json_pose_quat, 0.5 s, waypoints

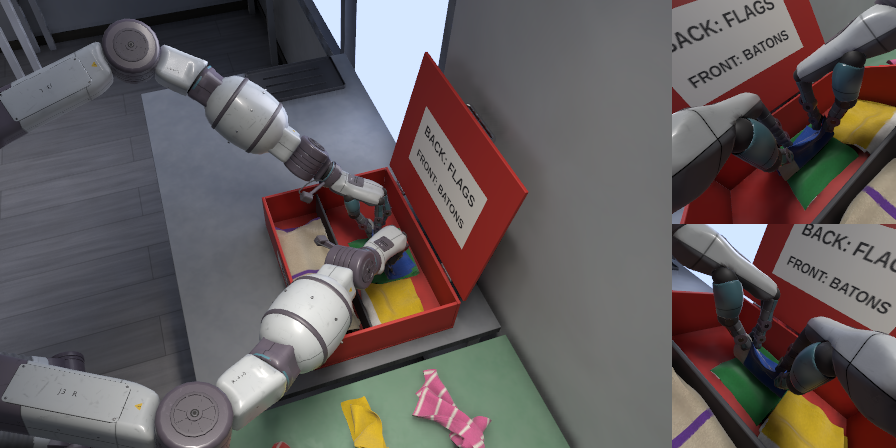R 980 -63 91, 18 24 -95, 90 35 26, 1, tips 22 44 155, 30 65 156, 6 66 155. L 985 32 96, 18 -23 -96, -90 35 -26, 0, tips 23 -46 154, 30 -66 156, 6 -62 154. Base. Camera 600 -808 1254, 20 59 -78, 95 -32 0
{"right": {"position": [0.980, -0.063, 0.091], "rotation": [0.008, 0.549, 0.822, 0.152], "gripper": 0.001, "thumb": [0.022, 0.044, 0.155], "index": [0.030, 0.065, 0.156], "middle": [0.006, 0.066, 0.155]}, "left": {"position": [0.985, 0.032, 0.096], "rotation": [0.010, -0.550, 0.822, -0.149], "gripper": 0.000, "thumb": [0.023, -0.046, 0.154], "index": [0.030, -0.066, 0.156], "middle": [0.006, -0.062, 0.154]}, "base": [0.000, 0.000, 0.000]}

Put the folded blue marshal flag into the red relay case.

{"right": {"position": [0.950, -0.064, 0.062], "rotation": [-0.041, 0.559, 0.825, 0.075], "gripper": 0.000, "thumb": [0.022, 0.060, 0.150], "index": [0.029, 0.054, 0.152], "middle": [0.006, 0.062, 0.153]}, "left": {"position": [0.953, 0.030, 0.065], "rotation": [-0.043, -0.557, 0.826, -0.074], "thumb": [0.022, -0.057, 0.150], "index": [0.029, -0.055, 0.152], "middle": [0.006, -0.059, 0.153]}}
